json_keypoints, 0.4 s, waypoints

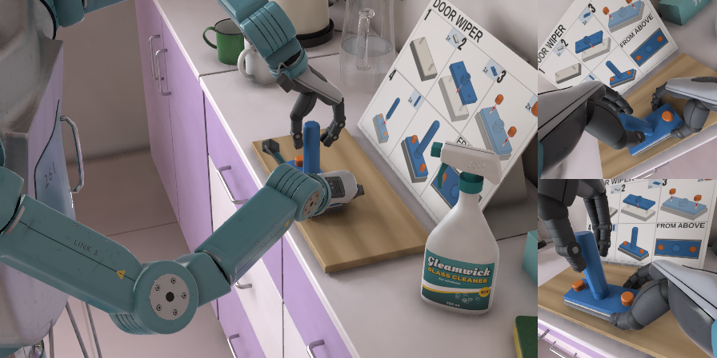R 540 166 841, -21 67 -71, 96 30 0, 53, tips 16 15 124, 21 81 126, 4 86 126. L 531 209 927, -14 -5 -99, -92 -36 15, 38, tips 18 -19 125, 21 -71 125, 4 -72 125. Base. Camera 430 -1081 1710, 2 83 -55, 100 -3 -2
{"right": {"points": [565.2, 84.5, 926.2, 505.2, 154.7, 841.4, 574.9, 176.3, 841.3], "thumb": [15.8, 15.4, 124.5], "index": [21.3, 81.1, 125.5], "middle": [4.4, 85.8, 125.6]}, "left": {"points": [548.4, 215.2, 1045.9, 504.6, 199.0, 931.6, 557.8, 219.8, 922.9], "thumb": [17.9, -19.0, 124.6], "index": [20.5, -71.4, 125.1], "middle": [3.6, -72.4, 125.2]}, "base": [0.0, 0.0, 0.000]}

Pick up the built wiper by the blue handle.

{"right": {"points": [565.5, 83.9, 925.2, 512.7, 156.7, 840.6, 568.7, 173.8, 840.7], "thumb": [12.9, 33.5, 121.4], "index": [21.0, 69.4, 124.2], "middle": [4.1, 79.2, 124.6]}, "left": {"points": [532.1, 208.9, 1044.2, 504.9, 190.9, 924.2, 559.2, 227.2, 924.2], "thumb": [16.1, -16.3, 124.6], "index": [20.6, -76.9, 125.1], "middle": [3.6, -76.8, 125.2]}}
